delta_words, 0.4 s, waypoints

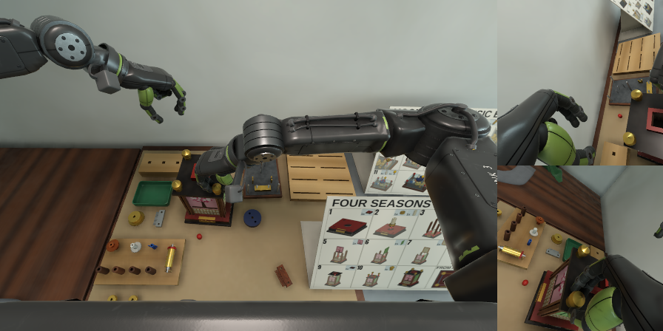R -78 468 258, 1 100 -1, -96 1 30, 18, tips 14 29 124, 24 62 125, 6 61 125, -10 40 58, -21 40 53. L -195 358 404, 2 100 1, -77 2 -64, 37, tips 15 -21 124, 24 -73 126, 6 -72 125, -10 -41 66, -21 -39 60. Base. Head 0 55. Camera 680, 0 82 57, 100 0 0

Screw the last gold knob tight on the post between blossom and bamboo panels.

R left 2 near 1 cw 45 close 15t504509498i499496499m500496498r500501499l500501499 L right 0t500500500i500500500m500500500r500500500l500500500 B500500500 E499499
